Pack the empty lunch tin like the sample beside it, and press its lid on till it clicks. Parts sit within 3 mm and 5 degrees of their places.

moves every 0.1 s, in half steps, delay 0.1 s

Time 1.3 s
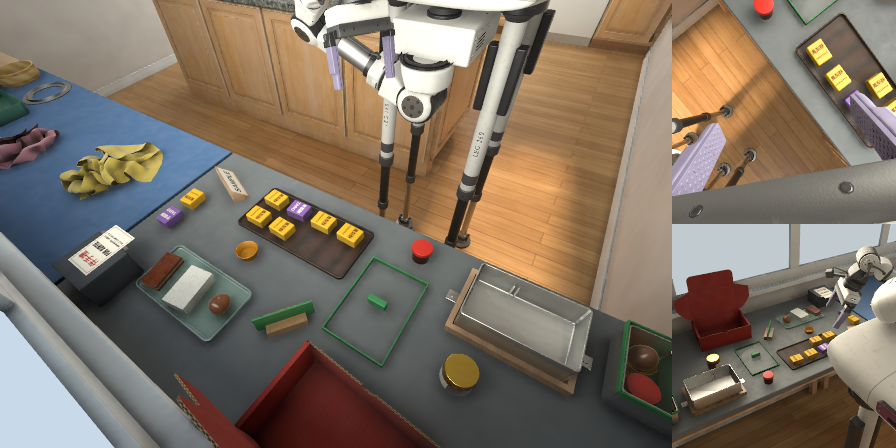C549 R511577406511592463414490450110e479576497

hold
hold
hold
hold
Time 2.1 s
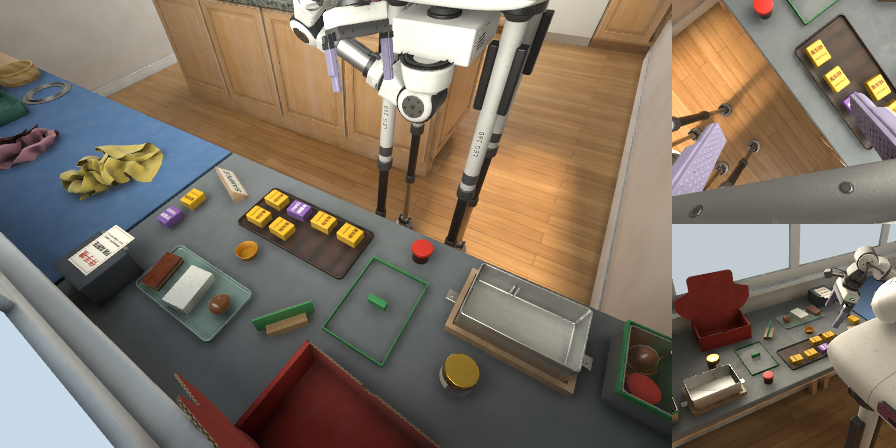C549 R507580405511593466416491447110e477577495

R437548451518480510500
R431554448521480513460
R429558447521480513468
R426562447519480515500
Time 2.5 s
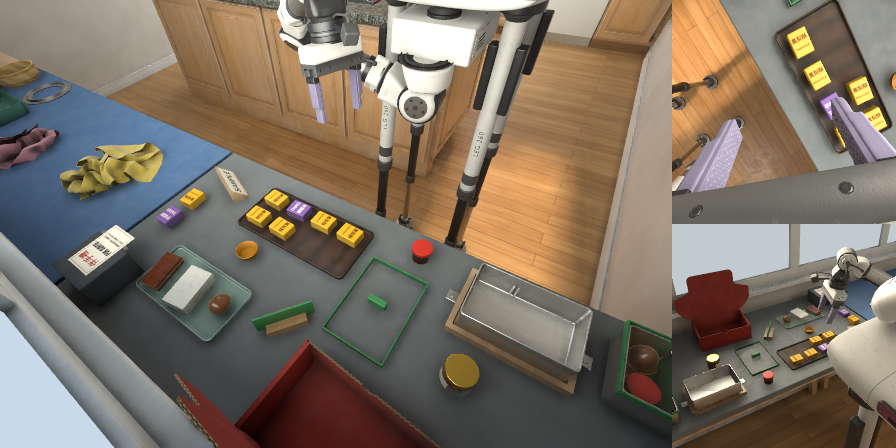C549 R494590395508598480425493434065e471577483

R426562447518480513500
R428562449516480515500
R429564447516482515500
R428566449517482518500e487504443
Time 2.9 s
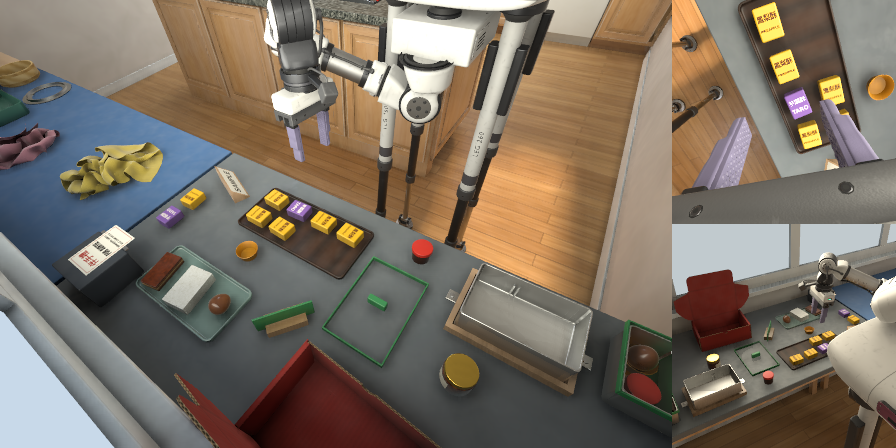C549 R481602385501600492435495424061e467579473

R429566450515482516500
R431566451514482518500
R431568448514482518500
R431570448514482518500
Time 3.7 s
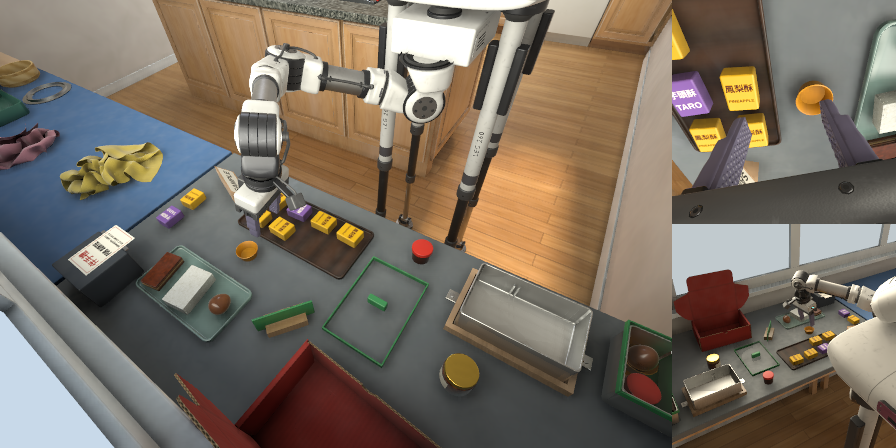C549 R451632363478597511458500409061e463586446

R468534476503492508500
R484516488502496504500
R494506495
hold
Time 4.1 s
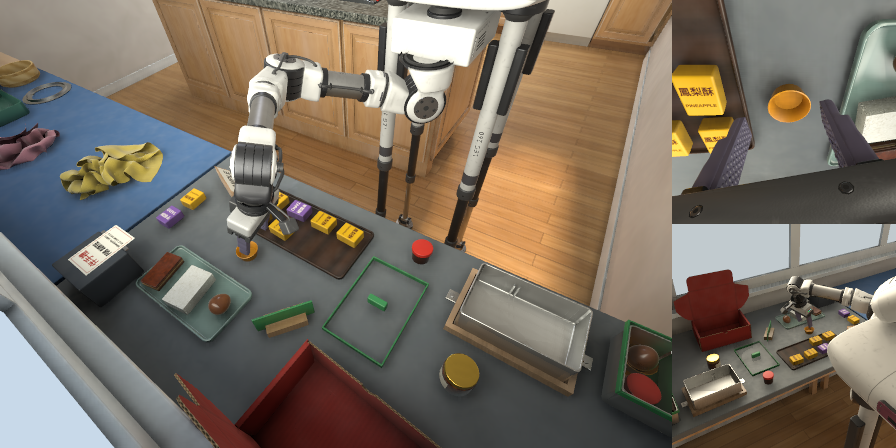C549 R447636360473596512461501408061e463588443

hold
R483514507
R468532512
R465544512
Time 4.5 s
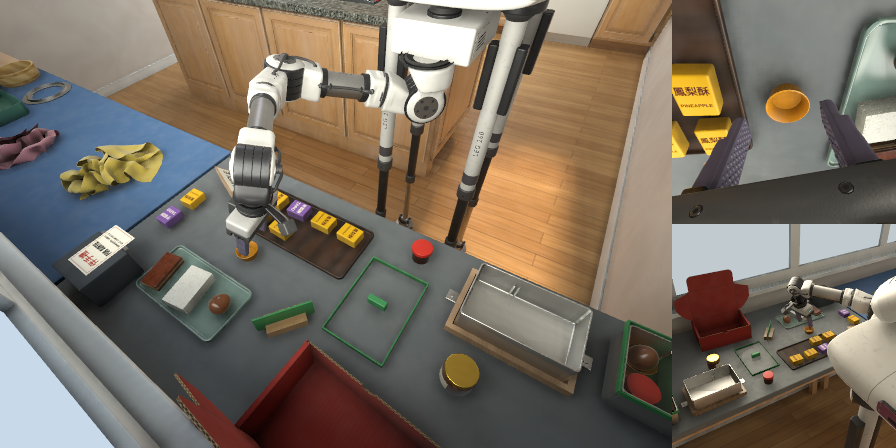C549 R445638360473596511461500408061e463588443

R476546508499500501500
R486542506
R493536505
R497526500
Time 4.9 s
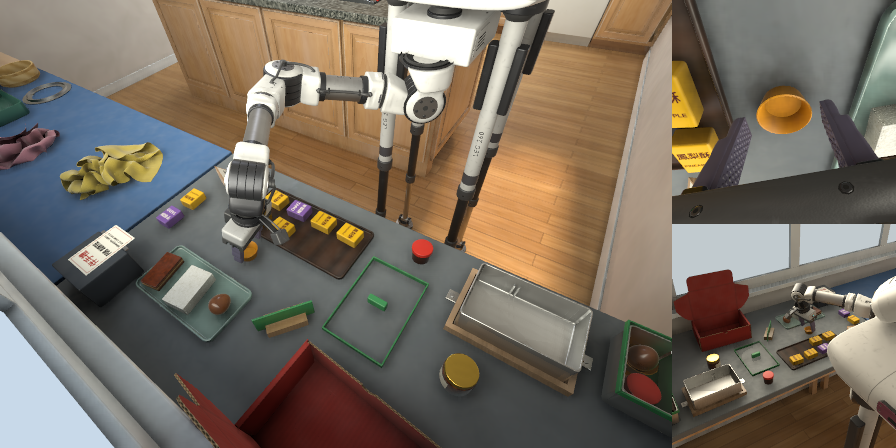C549 R441647362473596511461499408061e462593446

R499516499
hold
R500502500
R500500500500500500497
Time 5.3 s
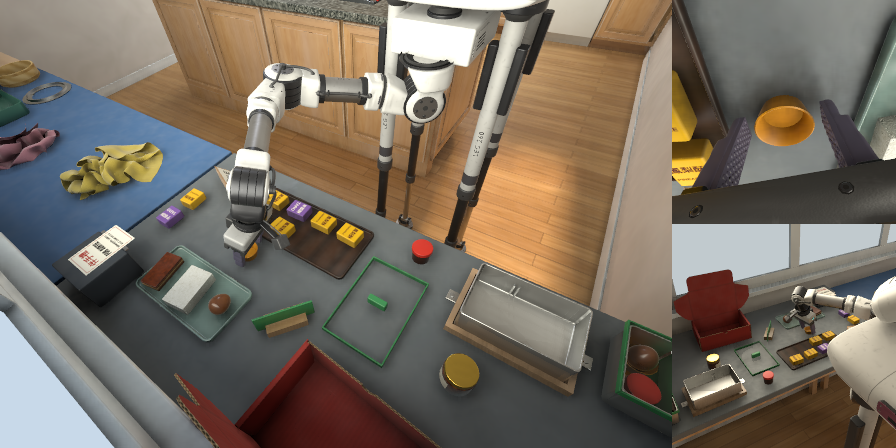C549 R440650362473596511461499408061e461595446

hold
hold
hold
R500500500500500500497
hold
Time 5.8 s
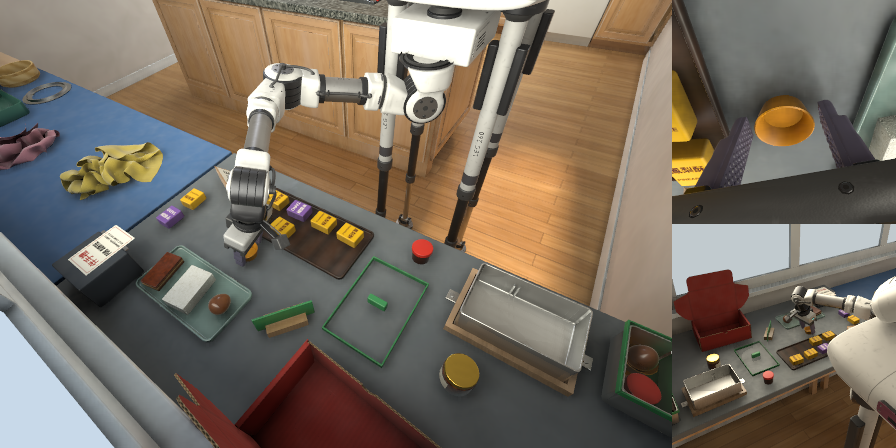C549 R440650362473596511461499408055e461595446

R500500500500500500497
hold
R500500500500500500497
hold
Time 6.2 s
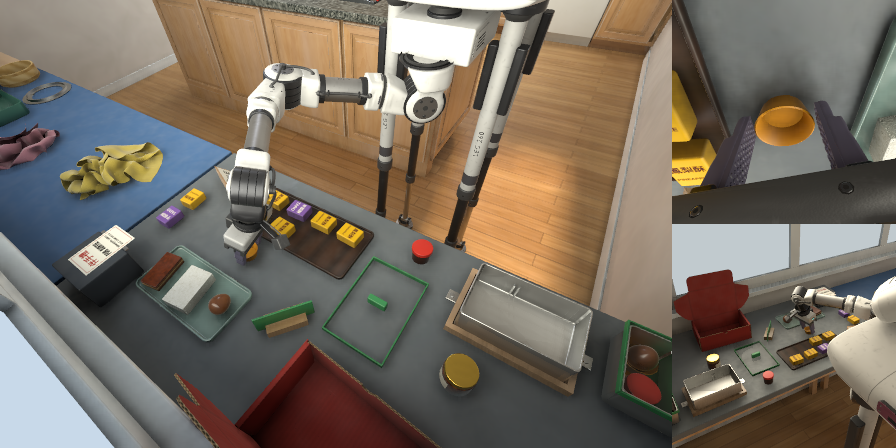C549 R440650362473596511461499408050e461595446

R500500500500500500497
hold
R500500500500500500497
R500500500500500500497
hold
R500500500500500500497
hold
R500498500
R500480500
R500460500
R503446500
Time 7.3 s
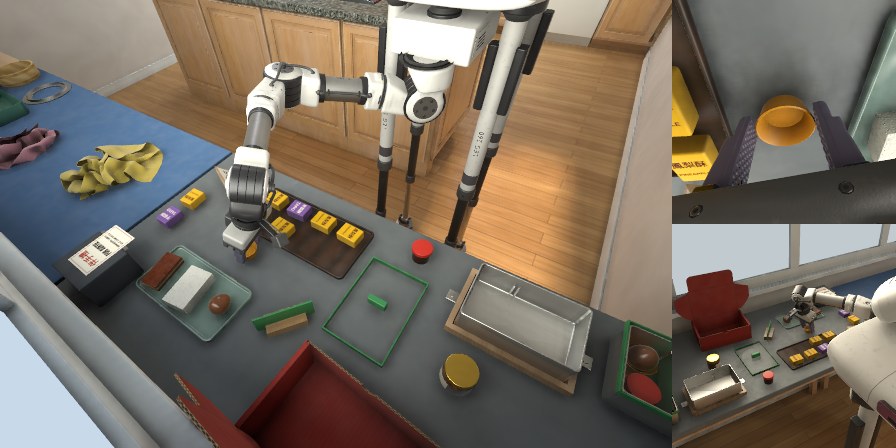C549 R440646362473596511461499408050e462593446

R510444498500502500500
R519456493500506500500
R532472488500508500500
R547484483500510500500
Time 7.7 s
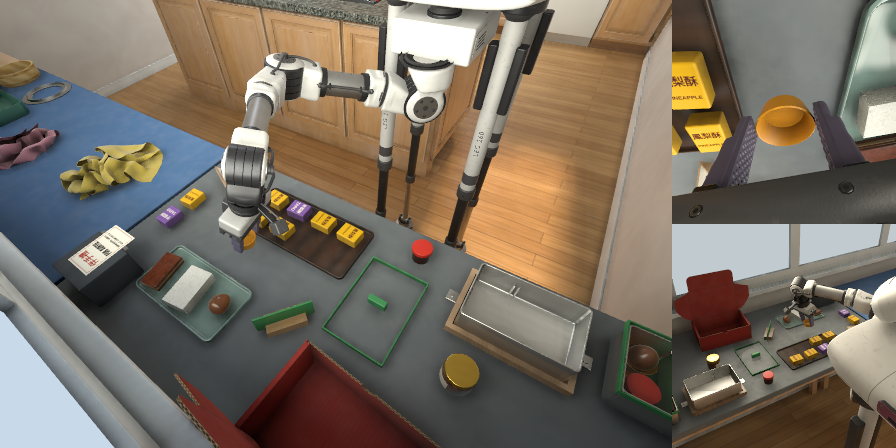C549 R444637361473596512458499409050e463588444

R560486478500514500500
R581484470500518500500
R596484465500522500500e513492447
R606484463500524500500
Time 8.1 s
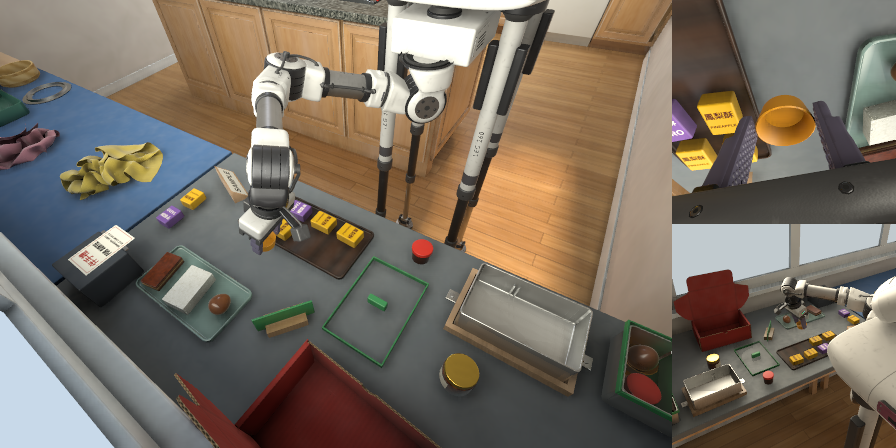C549 R457634356474596514449499414050e464586439

R609484463501526499500
R607484462500526500500e532462437
R607486462499526499500e536458439
R607486462499526499500
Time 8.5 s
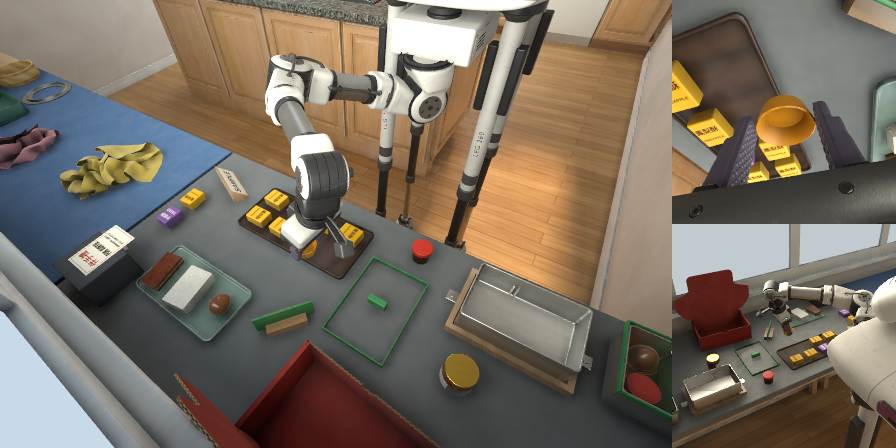C549 R483631348478596520432499426050e471579423

R607490462499524499500
R608492460500524500500
R607492462500526500500
R607492462500526500500
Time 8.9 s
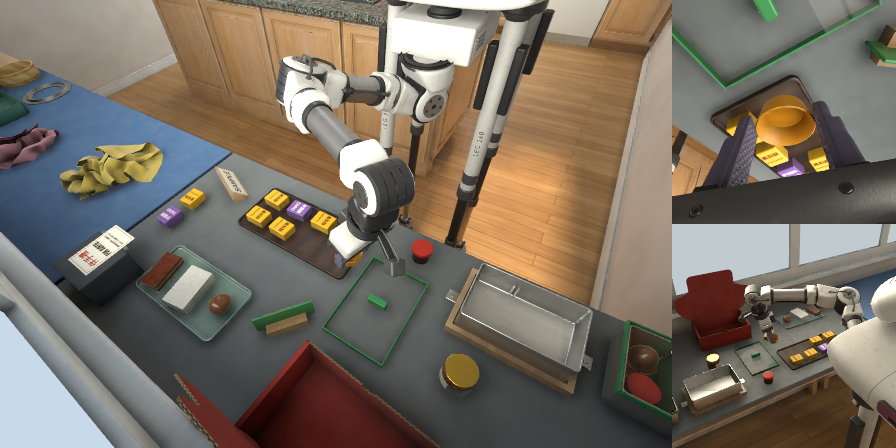C549 R505629340482596523420499440050e479577409

R607494462499526499500
R610496462499524499500
R610498462499524499500
R608498460500524500500
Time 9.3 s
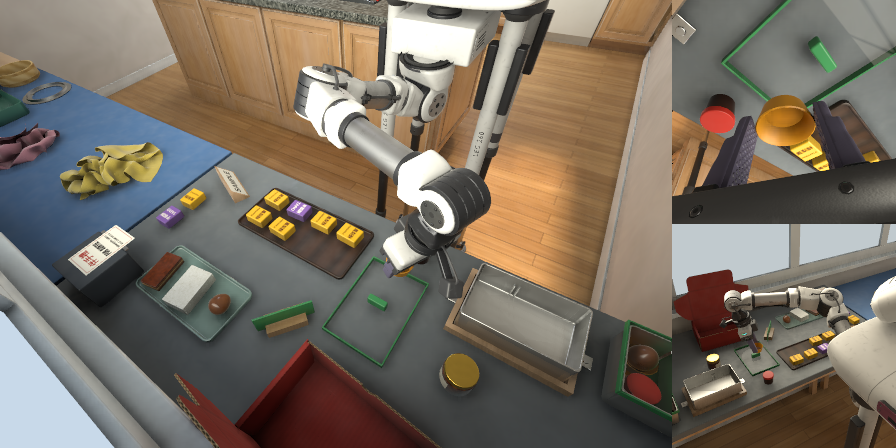C549 R528628332487596526411500455050e491577395

R607500462500526500500
R607502462499526499500
R607504462499524499500
R604504462499524499500
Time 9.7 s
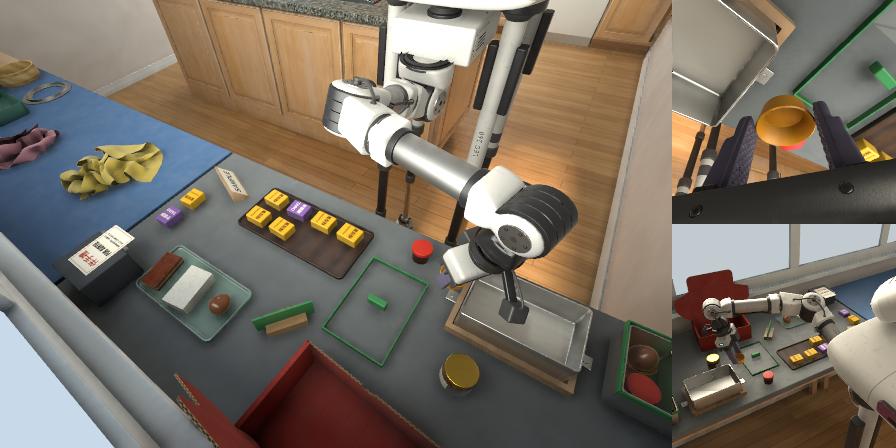C549 R550628324492596528404500472050e505578383

R599504465500522500500
R576504472500518500500
R554502482499512499500
R526502492499506499500
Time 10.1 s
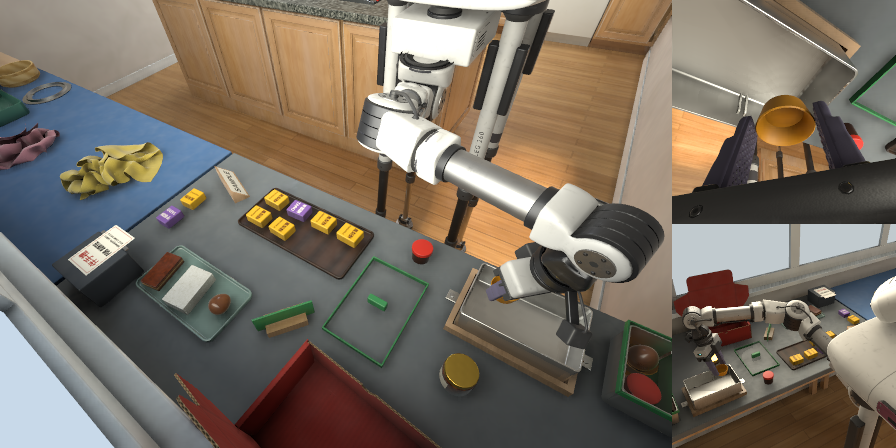C549 R566629319495595529401500485050e517580376

R508500497
hold
hold
R494512519
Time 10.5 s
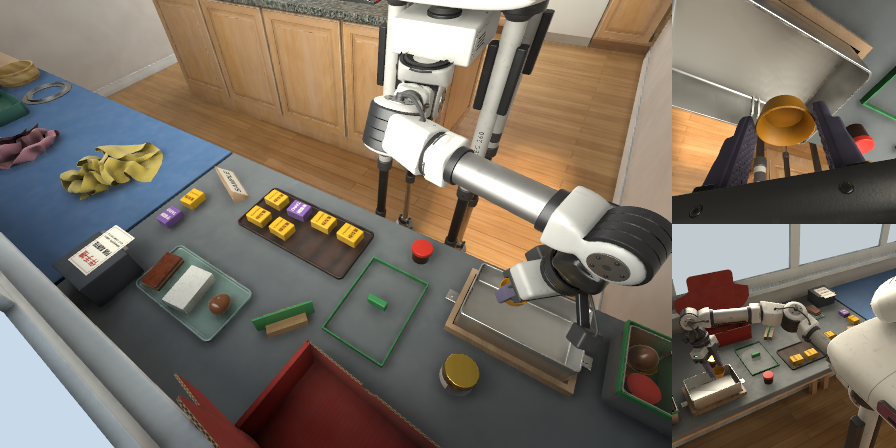C549 R568629318496596529401500486050e519581375

R491524537
R488536540
R492540533
R495542520500502500500
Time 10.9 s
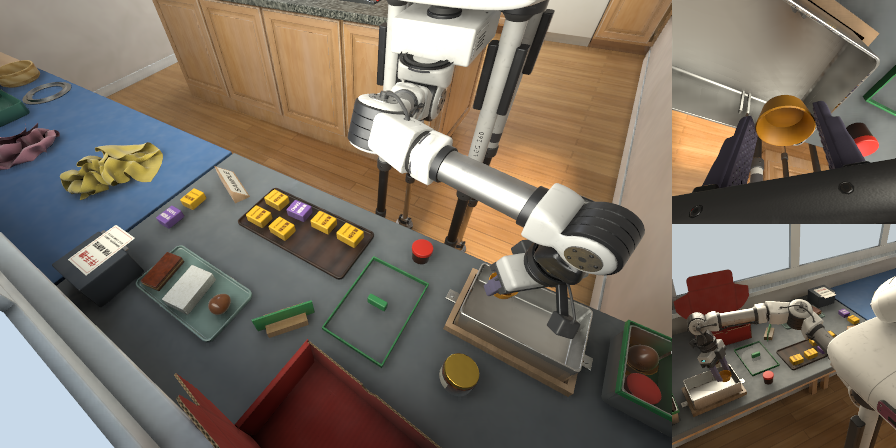C549 R566635325496596529401500486050e511582378

R498538511
R499536507500500500500
R499534504
R499532504
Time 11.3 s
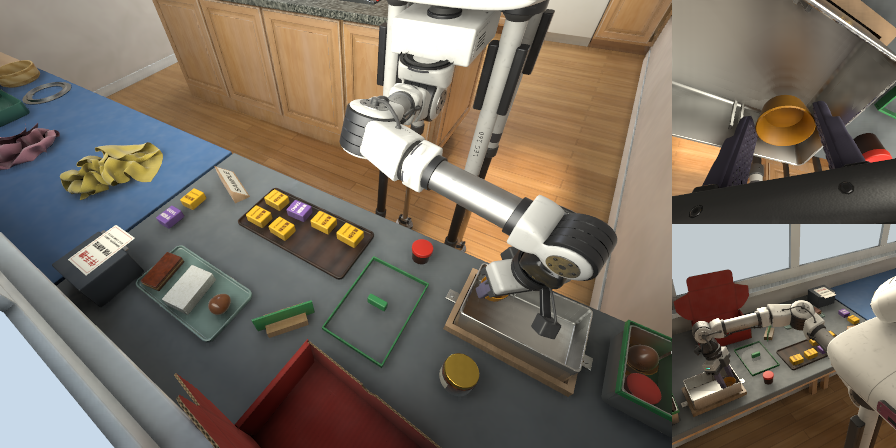C549 R566642327496596529401500486050e509584378

R499530504
R499524504
R500516503
hold
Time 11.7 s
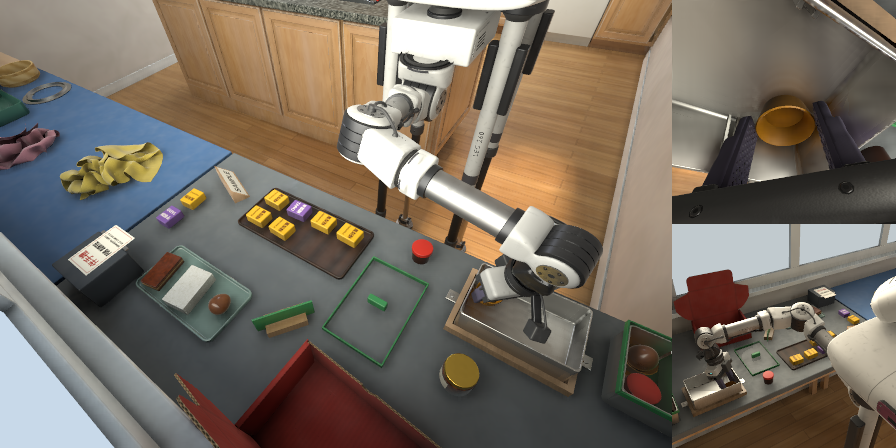C549 R566648328496596529401500487050e507587378

R500502500500500500510
R500502500500500500503
hold
hold
hold
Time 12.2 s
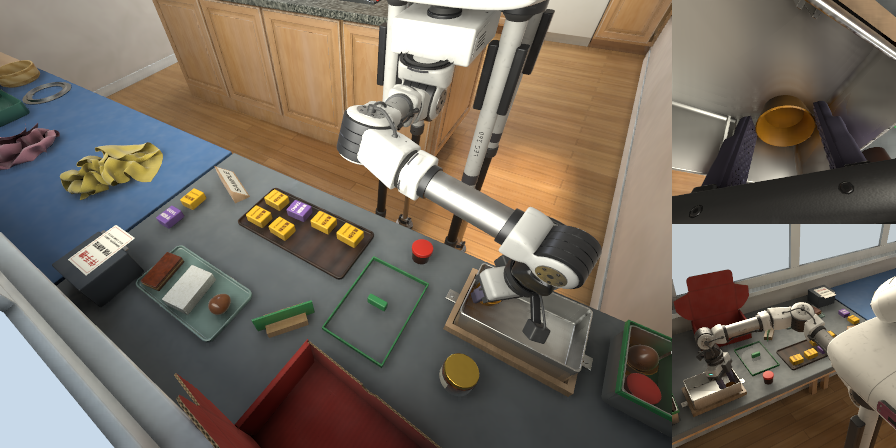C549 R566648328496596529401500486059e507587378

R500500500500500500497
R500500500
hold
hold
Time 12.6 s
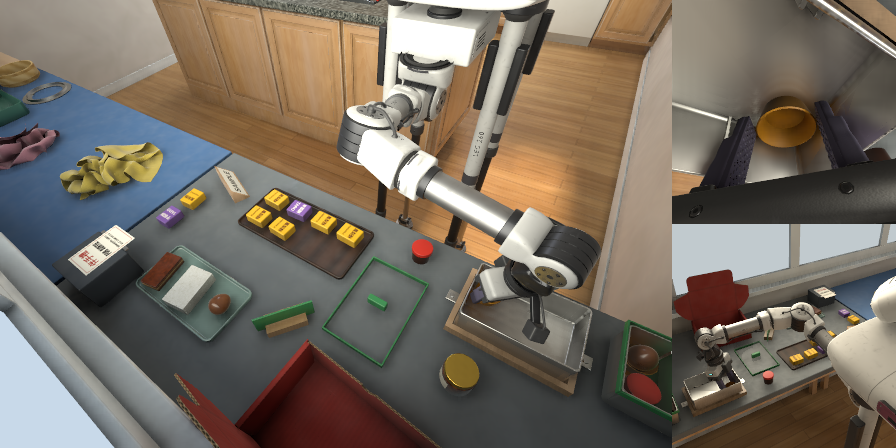C549 R566648328496596529401500487056e507587378

R500500500500500500497
hold
R501496499
R501476496
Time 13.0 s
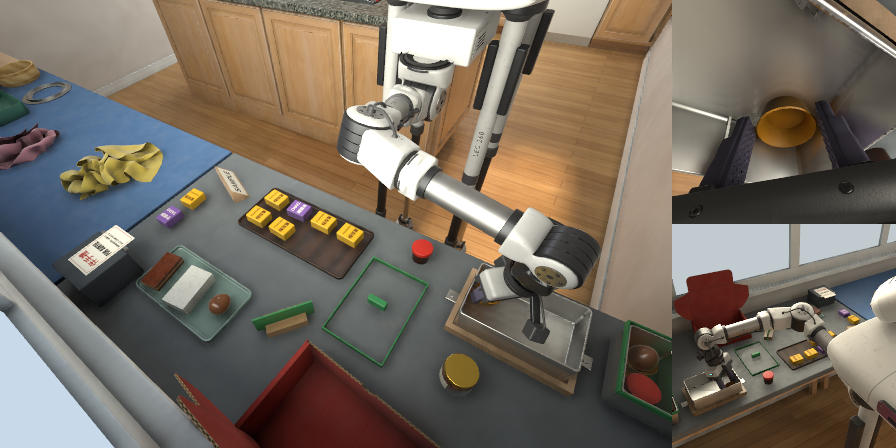C549 R566648328496596529401500487053e507587378

R501454493
R501438490
R501434493499502501500
R496442502496508502500
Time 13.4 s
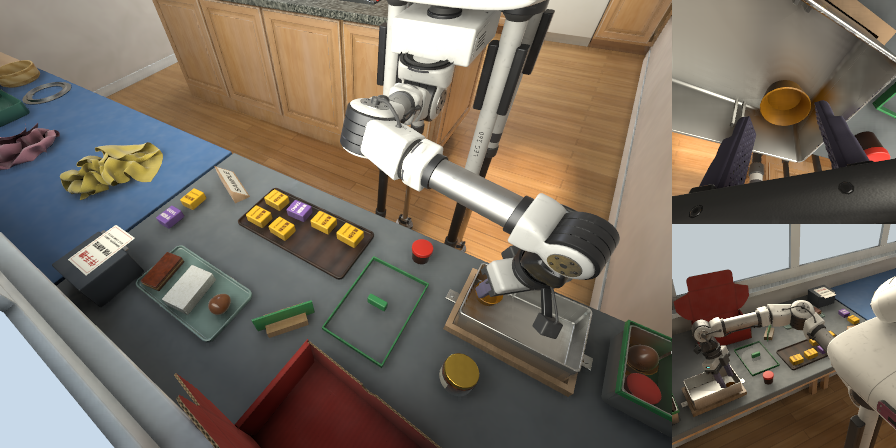C549 R566638327496596529401500487053e509584378

R491454510493514499500
R489472515493516499500
R491486516493516499500
R488492522490520499500
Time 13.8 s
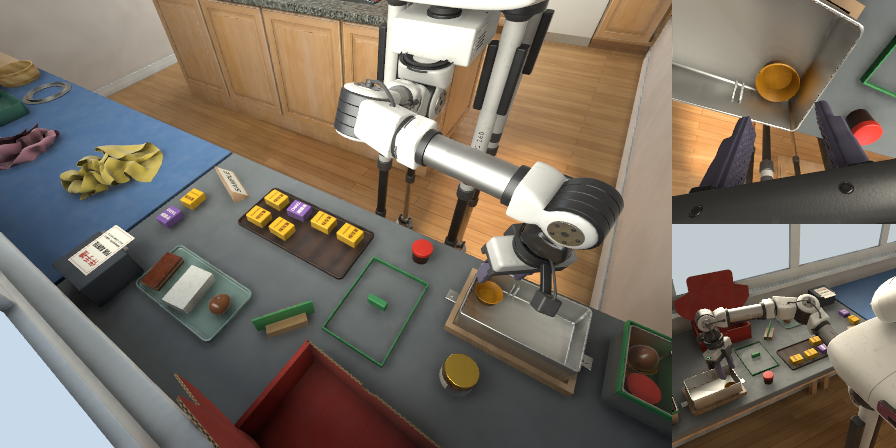C549 R564630329499597524400500498053e506577383

R480490531487526499500e453486541
R476488535486532501500e443502543
R475490537485536502500e441516541
R474494538483536504500e444516541
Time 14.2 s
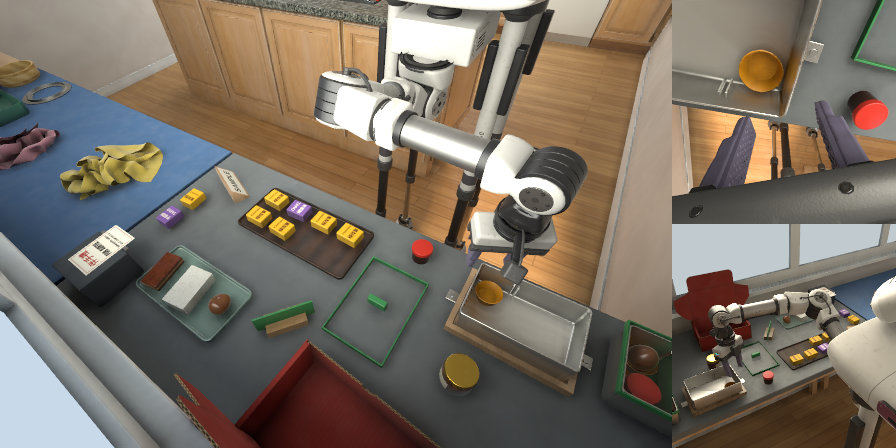C549 R560628336502599513402500520053e494577392

R474496541485536505500e447518541
R472496540485536505500e456506543
R472500540485536508500e462494549
R472504540485536508500e467500543
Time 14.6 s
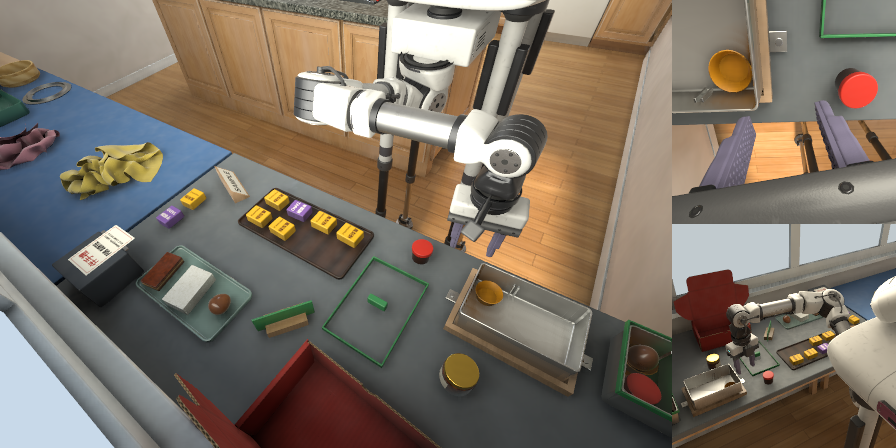C549 R554627344500600501410500544053e485578401

R472506540485534508500e468506539
R470508540486534509500e474496541
R471510541488536511500e478498537
R471512541489536512500e479510527
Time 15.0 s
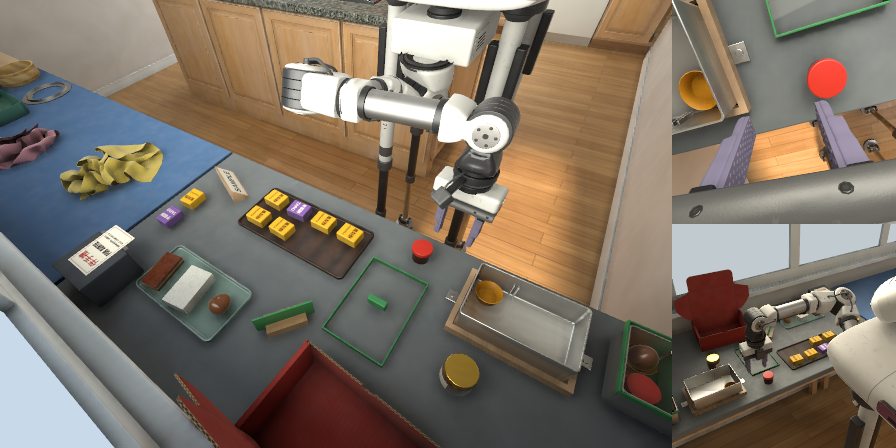C549 R548629353492599491425500566053e479578410

R472514537491532510500e483506525
R479512529492526509500e490492523
R486508522495518506500
hold
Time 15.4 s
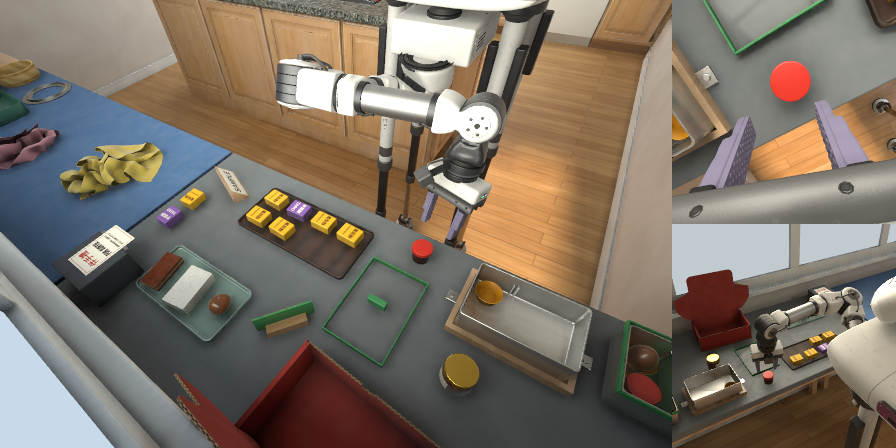C549 R543631359484598487439501579053e476578415

R497502503500502503500
hold
R500500500500500500500
R499502499
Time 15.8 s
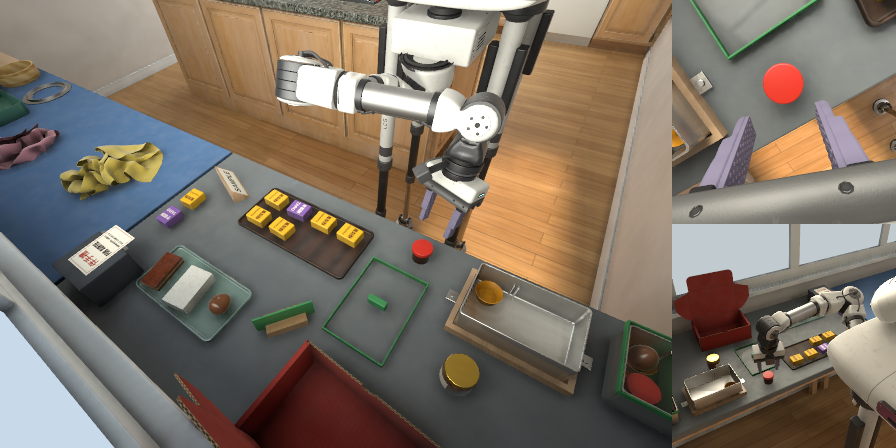C549 R543631360483598487439500580053e476577415

R490520493
R481540491
R481550491
R485548492
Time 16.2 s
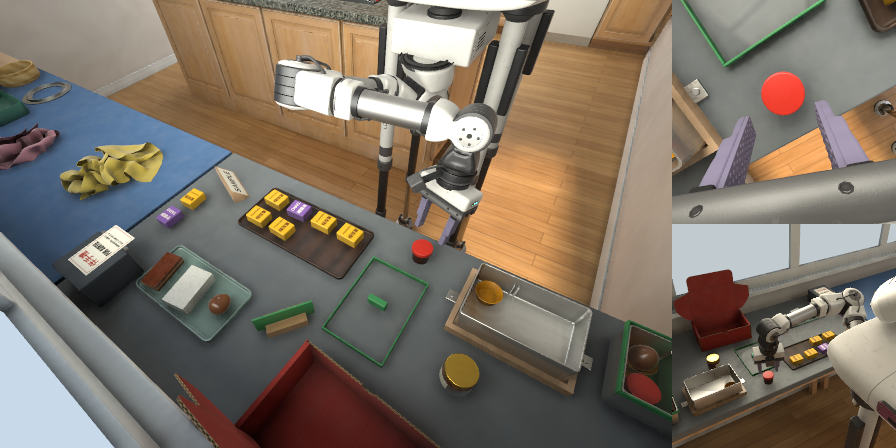C549 R540638358483598487440500580053e474581415

R491544495
R497536497
R499526499
R499516499
